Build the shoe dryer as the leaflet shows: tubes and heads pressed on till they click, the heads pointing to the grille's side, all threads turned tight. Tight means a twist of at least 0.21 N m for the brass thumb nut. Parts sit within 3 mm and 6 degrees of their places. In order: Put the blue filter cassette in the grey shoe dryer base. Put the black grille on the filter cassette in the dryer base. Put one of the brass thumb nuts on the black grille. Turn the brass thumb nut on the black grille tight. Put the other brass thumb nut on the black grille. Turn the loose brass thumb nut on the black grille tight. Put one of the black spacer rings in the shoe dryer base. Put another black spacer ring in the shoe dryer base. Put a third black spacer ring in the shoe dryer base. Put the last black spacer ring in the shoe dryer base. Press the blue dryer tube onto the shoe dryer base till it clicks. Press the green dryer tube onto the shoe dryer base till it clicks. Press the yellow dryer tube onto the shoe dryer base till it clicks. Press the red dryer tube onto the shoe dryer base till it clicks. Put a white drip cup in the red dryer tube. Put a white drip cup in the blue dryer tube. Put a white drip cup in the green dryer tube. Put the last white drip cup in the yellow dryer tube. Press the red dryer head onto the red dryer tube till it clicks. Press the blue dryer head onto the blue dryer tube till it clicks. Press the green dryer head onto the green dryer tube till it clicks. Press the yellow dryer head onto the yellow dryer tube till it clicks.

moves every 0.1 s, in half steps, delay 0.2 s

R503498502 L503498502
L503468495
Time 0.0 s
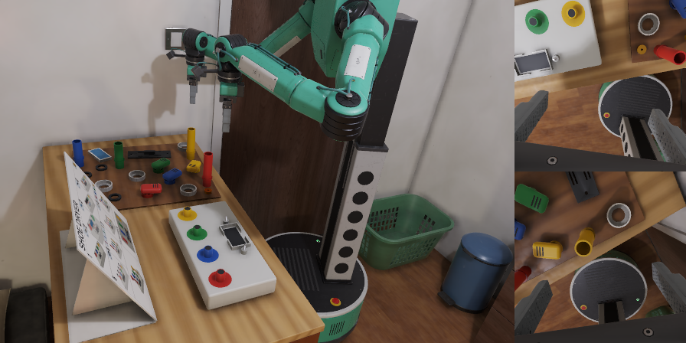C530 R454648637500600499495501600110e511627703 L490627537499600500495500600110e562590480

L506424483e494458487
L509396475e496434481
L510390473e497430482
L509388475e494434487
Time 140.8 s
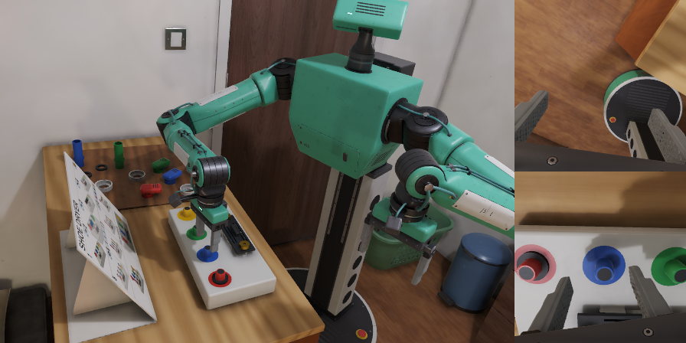C530 R483685471500600499442500581062e452642555 L583644412500600499430500571110e670620418

R432494590500504500500
R430492586
R427494582501502498500
R422494579501502498500
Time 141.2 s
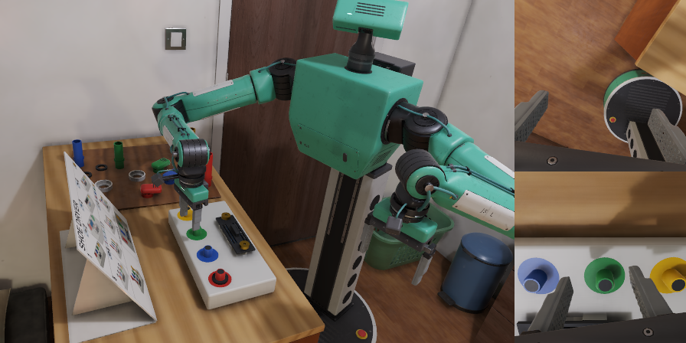C530 R469683491500600500444500583062e444640577 L583644412500600499430500571110e670620418

R417494576
R415494572502504501500e494474577
R414494566e497472569
R410494561500502500500
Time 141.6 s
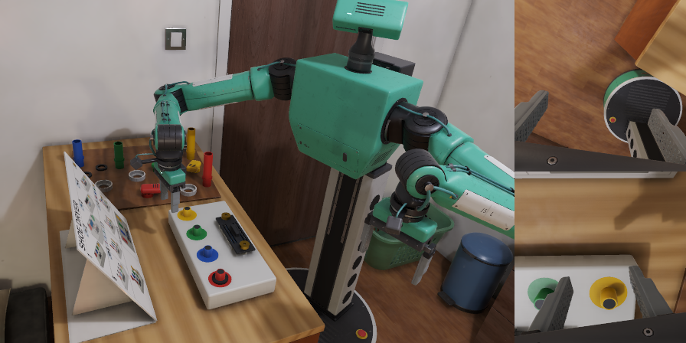C530 R451682507500600500445500583062e441637597 L583644412500600499430500571110e670620418

R407494558500502500500
R407494555500504500500
R404492548
R400492546500502500500
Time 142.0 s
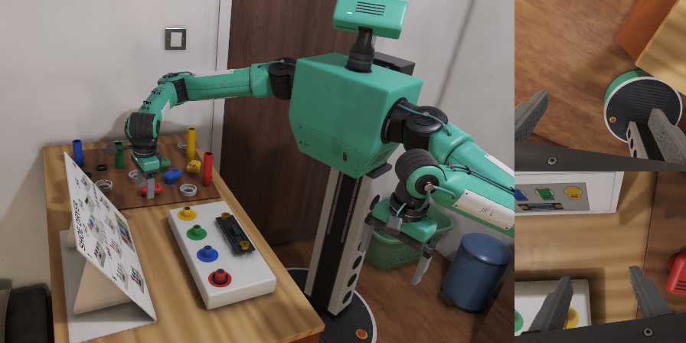C530 R431681520500600500447500585062e441632612 L583644412500600499430501571110e670620418

R398494542
R399494536502502501500
R405498530502504501500e496490491
R416506525e495492482
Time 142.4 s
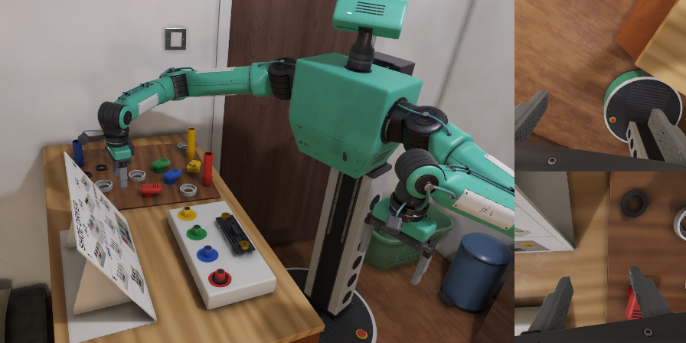C530 R409680530501600500448500585062e441629618 L583644412500600499430501571110e670620418

R440528517
R466552509499500502500
R480562506
R485552505
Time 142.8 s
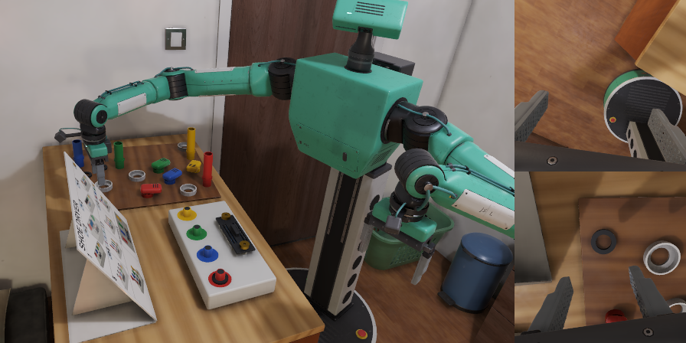C530 R392684535501600500449500586062e441628615 L583644412500600499430501571110e670620418

R493530503
hold
hold
hold
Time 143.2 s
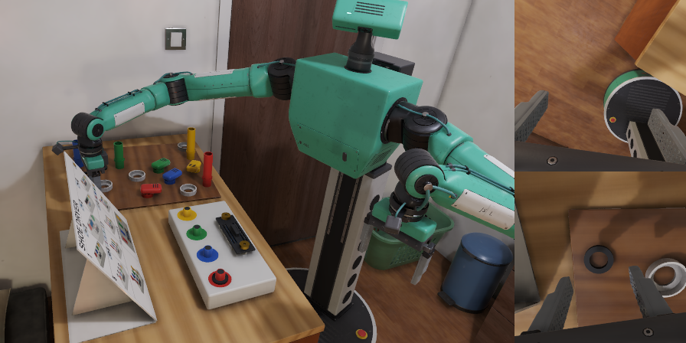C530 R389694536500600500449500586062e441632613 L583644412500600499430501571110e670620418

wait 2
R503498499
hold
R503498499
hold
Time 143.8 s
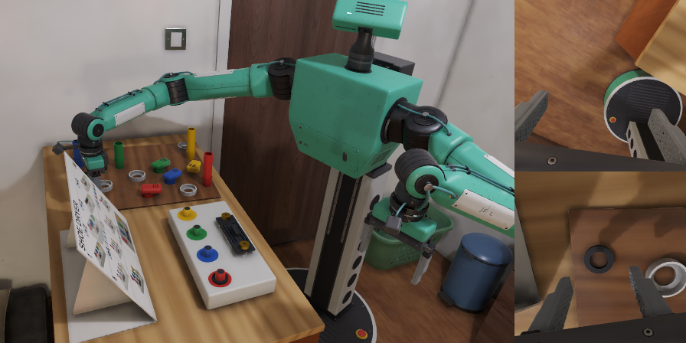C530 R390694536500600500449500586062e441632613 L583644412500600499430501571110e670620418

hold
hold
R500534500
R500566500
R502566501
